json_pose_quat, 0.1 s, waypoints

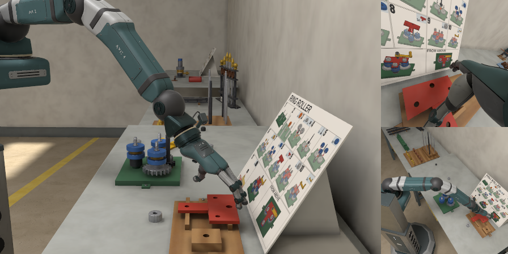R 215 -717 62, 24 -1 -97, -14 -99 -3, 96, tips 16 -36 107, 21 129 108, 4 130 109. Base. Camera -470 -1297 437, 69 68 -23, 70 -71 1
{"arm": {"position": [0.215, -0.717, 0.062], "rotation": [0.005, -0.990, 0.073, -0.122], "gripper": 0.096, "thumb": [0.016, -0.036, 0.107], "index": [0.021, 0.129, 0.108], "middle": [0.004, 0.130, 0.109]}, "base": [0.000, 0.000, 0.000]}

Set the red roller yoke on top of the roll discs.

{"arm": {"position": [0.215, -0.717, 0.047], "rotation": [0.006, -0.990, 0.069, -0.119], "thumb": [0.015, -0.036, 0.106], "index": [0.021, 0.130, 0.107], "middle": [0.004, 0.131, 0.108]}, "base": [0.001, 0.000, 0.001]}
